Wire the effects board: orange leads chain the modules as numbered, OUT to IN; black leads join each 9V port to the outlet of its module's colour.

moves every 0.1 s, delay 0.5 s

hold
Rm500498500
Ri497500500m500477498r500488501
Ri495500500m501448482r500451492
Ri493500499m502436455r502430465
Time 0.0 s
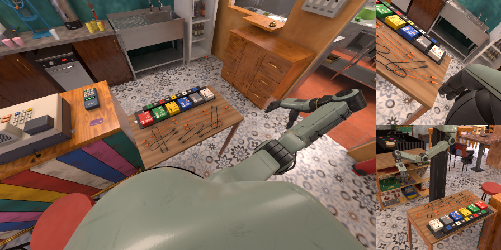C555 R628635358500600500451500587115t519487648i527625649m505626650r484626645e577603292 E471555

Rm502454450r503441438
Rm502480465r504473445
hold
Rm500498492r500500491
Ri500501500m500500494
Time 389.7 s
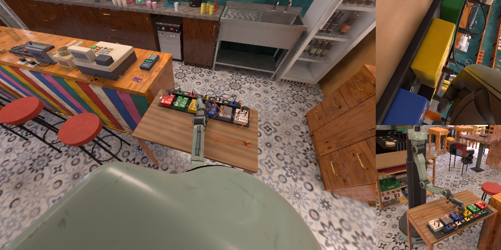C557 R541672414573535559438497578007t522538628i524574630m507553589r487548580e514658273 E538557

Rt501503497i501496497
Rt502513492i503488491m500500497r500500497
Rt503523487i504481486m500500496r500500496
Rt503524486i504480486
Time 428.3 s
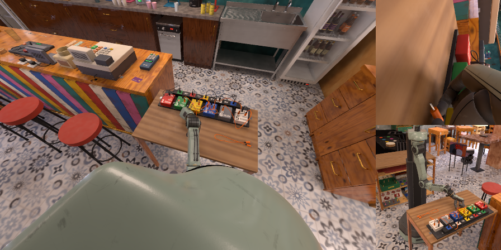C557 R508688398543572555422500562000t523541629i525567631m508554576r487551567e511660267 E538557

R489504484495504504500
R494504490497503503500
R496503495498501502500
R498502498
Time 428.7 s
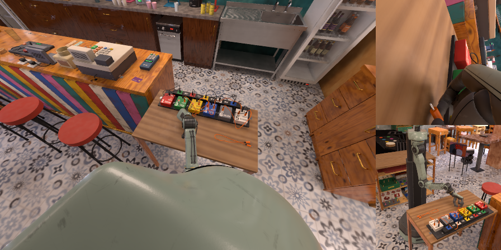C557 R502687390541579545427499568000t523541629i525567631m508554576r487551567e510660264 E538557

hold
hold
Rt501506498i500496498
Rt500502499i500499499
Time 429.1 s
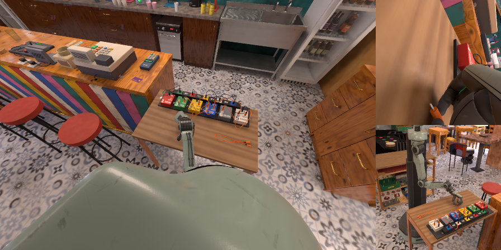C557 R498689384539584538430500572000t523541628i525567631m508554576r487551567e509661260 E538557

Rt500499500i500501500
hold
Rt500499500i500501500
Rt500499500i500501500
Rt501497500i500504500
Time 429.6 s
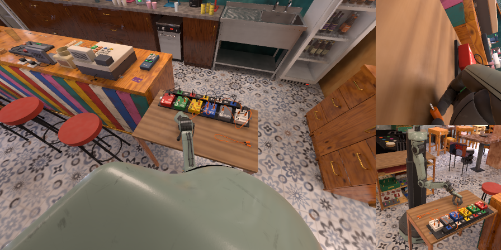C557 R498689383539584538430500572000t523541629i525567631m508554576r487551567e509661260 E538557

Rt500493501i499509500m500499504r500499504
Rt500496500i499510500m500500507r500499506
Rt500499500i499507500m500500507r500499506
Rt500502499i500501500m500500507r500499507
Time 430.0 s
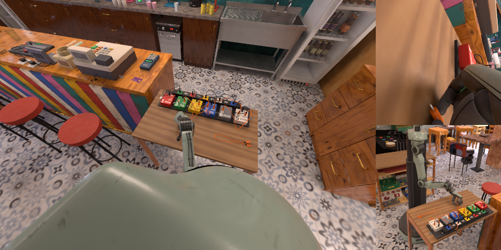C557 R498689383539584538430500572003t522539629i525568631m508554576r487551567e509661260 E538557

Ri500498500m500499506r500499506
Rm500499505r500499505
Rt500501500
hold
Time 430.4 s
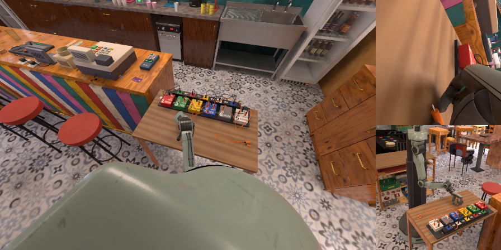C557 R498690383539584538430500572012t522534629i524576630m508553580r487550571e509661260 E538557

R500500500499500501500m500500501
R501499500497500503500
R501499501494500507500
R502498502488500513500
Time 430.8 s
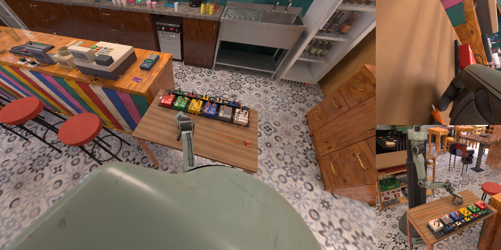C557 R498690383539584538430500572010t522536628i524577630m508552588r487549579e509661260 E538557

R503498502483499517500
R504498503481498519500
R504499503480499521500
R504500503479499521500
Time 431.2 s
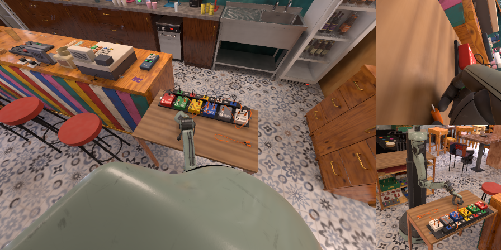C556 R498689383536587535430500572009t523537629i524577630m508552589r487549580e510661262 E538557

R504502502479498520500
R504503503480499519500
R503503503482499518500
R502502501487499513500
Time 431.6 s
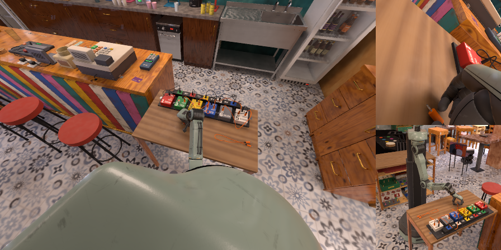C557 R498689383511599512429500570009t523537629i524577630m508552589r487549580e512658274 E538557

R502501500492500508500
hold
R500500500499500501500
hold
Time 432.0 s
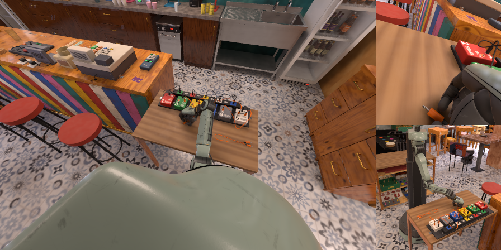C557 R498690383482596480428500569009t523537629i524577630m508552589r487549580e519650291 E538557

hold
Rt500501500i500498500
Rt500504500i500495500
hold
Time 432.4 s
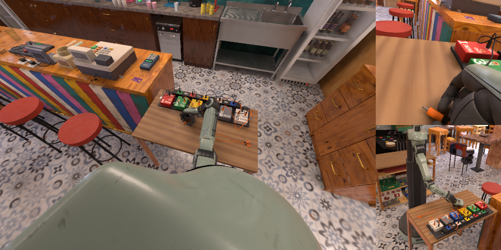C557 R498691383472591470427500569009t523537629i524577630m508552589r487549580e523646298 E538557

Ri501495500
Ri501495500
Rt500501500i501495500
Rt499503500i500495500
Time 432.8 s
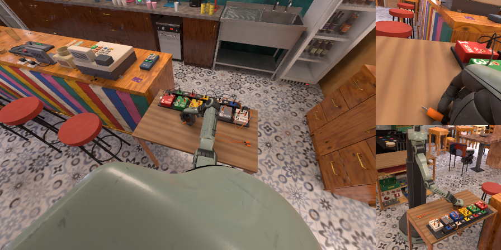C557 R498691383472591470427500569008t523537629i524576630m508552589r487549580e523646298 E538557

Rt500500499i500499499
Rt500503498i500497498m500500498r500500498
Rt501506496i501495496m500500496r500500496
Rt501508497i501493497
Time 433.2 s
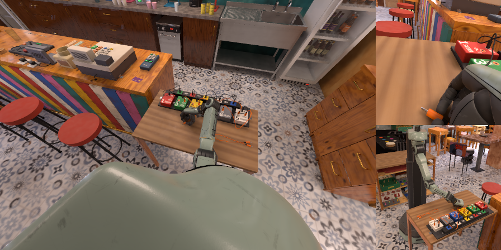C557 R498691383472591470427500569001t523541629i525569631m508552589r487549580e523646298 E538557

Rm500500496r500500496
Rm500500496r500500497
Ri501493497m500500496r500500497
Rm500500496r500501497
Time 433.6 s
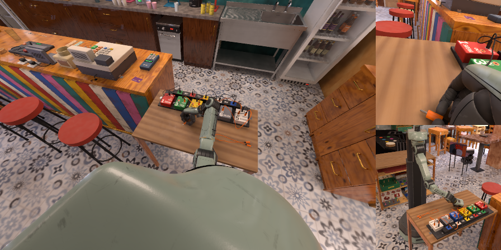C557 R498691383472591470427500569000t522541628i525568630m508552588r487549579e523646298 E538557

R500499500m500500496r500501497
R500495500
R500490501501500499500m500500497r500501497
R498483504503500497500
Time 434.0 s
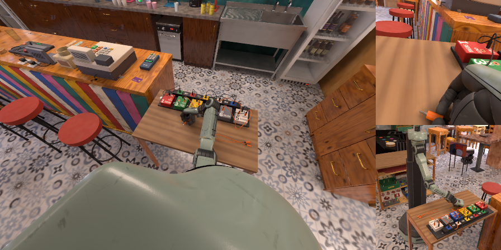C557 R498691383472591470427500569000t522542628i525567631m508552583r487549574e523646298 E538557

R496478508506501495500m500501498r500501498
R494476516513501489500
R491478522518501483500
R488479527521501480500
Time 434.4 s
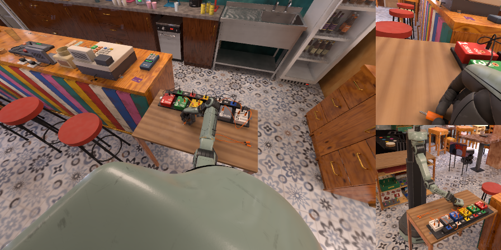C557 R498689383472591470427500569000t522542628i525567631m508552579r487550570e523646298 E538557

R487481530523501479500
R487482530524501478500
R487482530525501477500
R487482531525501477500
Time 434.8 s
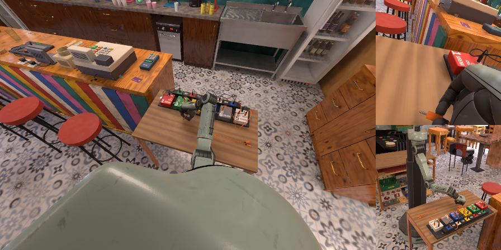C557 R497680389484597485428499569000t522542628i525567631m508553576r487551568e520646298 E538557

R488483531524501477500
R488484531524500477500
R488486531524500477500
R489487531523500477500
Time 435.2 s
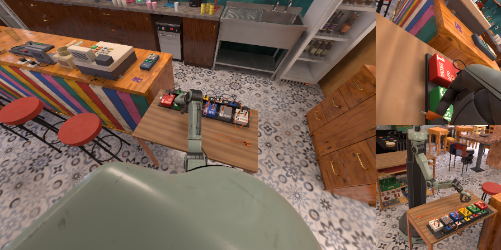C557 R493672403516597519429498570000t522542628i525567631m508553576r487551568e512648296 E538557

R490488528521500479500
R492491520516500484500
R495495513510499490500
R498498506505499495500
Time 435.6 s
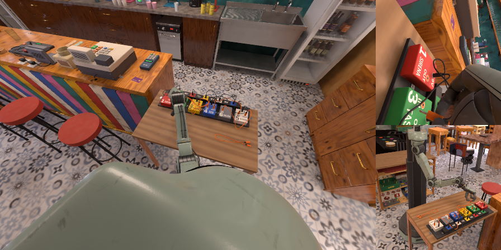C557 R489663418546574550429497570000t522542628i525567631m508553576r487551568e503649293 E538557

hold
hold
R500500500
R500501500
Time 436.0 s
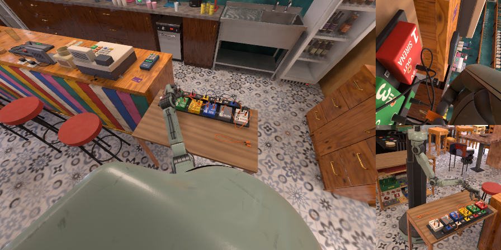C557 R485657430562543565428497570000t522542628i525567631m508553576r487551568e497649292 E538557

R500506500501500498500
R500513500501500497500
R500519499502500497500
R500521499502500496500
R500521499501501497500
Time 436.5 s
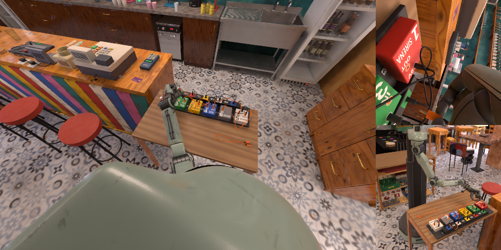C557 R485656431563540567428497569000t522542628i525567631m508553576r487551568e497649292 E538557

R500517500
R500513500
R500510500
R500507500
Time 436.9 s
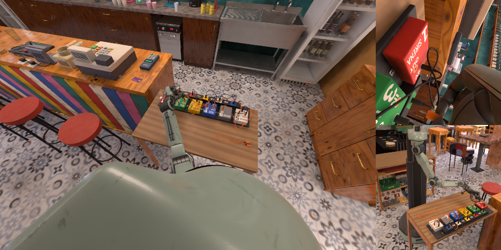C557 R485661431564536568428498569000t522542628i525567631m508553576r487551568e497649291 E538557

R500503500
hold
hold
Rt502509496i502491495
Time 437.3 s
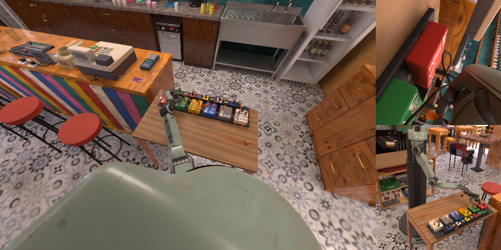C557 R485669431566534567428500570000t522542628i525567631m508553576r487551568e497650290 E538557

R501501500t503517492i504484490m500500501r500500501
Rt504524486i505478484
Rm500501500r500501500
R500503500t504525485i505476483
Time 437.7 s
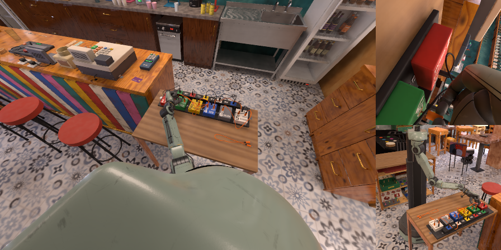C556 R485671431565534567428500570000t522542628i525567631m508553576r487551568e496650290 E538557

R500505500r500500499
R500507499m500500499
R501510499
R501512499
R501515499
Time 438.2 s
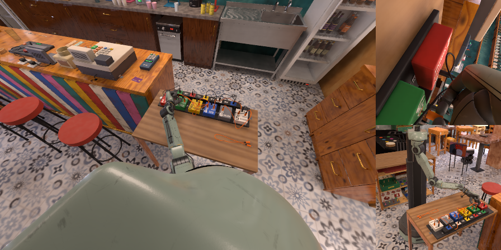C556 R485671431565534567428500570000t522543628i525567631m508553577r487551569e497650290 E538557

R501516499
R501516499
R501513499
hold
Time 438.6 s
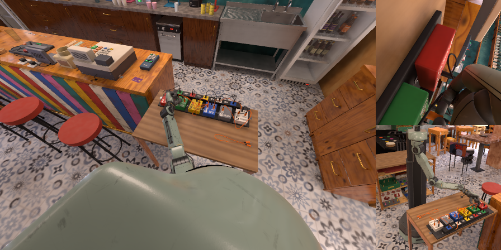C556 R485672431565534568428499570000t521544628i525567631m508554576r487551568e497650290 E538557

hold
R501509499t507522487i505478484m500500501
R501507499t505510494i502490492m500499506r500498505
R501504499t503495501i499506498m500501509r500499506
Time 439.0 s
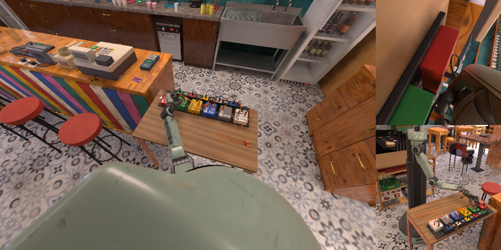C556 R485674431565533568428498570000t519544628i525567631m508554576r487551568e496650291 E538557

R501501499t503490501i498512499m500499511r500497509
Rt503488502i499513500r500499508
Rt501492501i499508501m500499505
R500498500t500497500i500502500
Ri500499500
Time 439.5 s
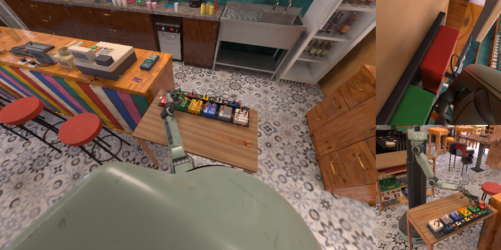C556 R485674431565534568428499570000t519544628i524567631m508554577r487551569e497650290 E538557

Rt500501499
Rt500501500
hold
hold
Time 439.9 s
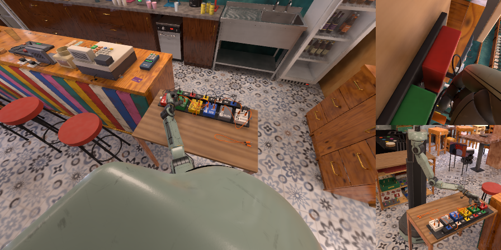C557 R486674430565534567428500570014t523533629i523580630m508553588r487548579e497650290 E538557

R498498498t500503500i500497500
R496495496t500504500i500496500
R494488493498500502500t500504500i500496501
R492480492496500504500t500499500i500500501
R492472492492501508500t500504498i501495498m500500499r500500499
R494466492488501512500t500498500i500499500m499500500r500499500
